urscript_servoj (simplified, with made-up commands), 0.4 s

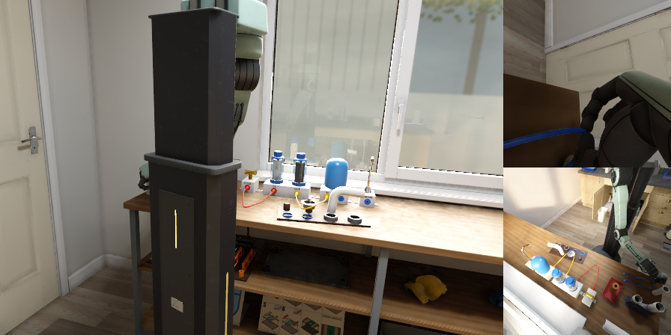R joints -64 24 78 39 -75 -102, 254 632 60, 23 47 -86, -90 44 0, 0, tips 24 46 129, 29 64 130, 8 54 75, -14 52 67. Torso joints 656. Base. Camera -767 -609 542, 82 53 -23, 55 -84 4
servoj([-1.1122, 0.4184, 1.3596, 0.6762, -1.3063, -1.7838])
rq_move(255)
set_thumb([0.024, 0.046, 0.129])
set_index([0.029, 0.064, 0.130])
set_middle([0.008, 0.054, 0.075])
set_ring([-0.014, 0.052, 0.067])
set_torso([0.656])
set_base([0.000, 0.000, 0.0000])

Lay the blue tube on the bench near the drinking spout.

servoj([-1.1040, 0.3086, 1.7563, 0.5251, -1.3778, -1.4878])
set_thumb([0.026, 0.070, 0.114])
set_index([0.030, 0.042, 0.115])
set_middle([0.008, 0.053, 0.076])
set_ring([-0.014, 0.051, 0.067])
set_base([0.000, 0.000, 0.0002])
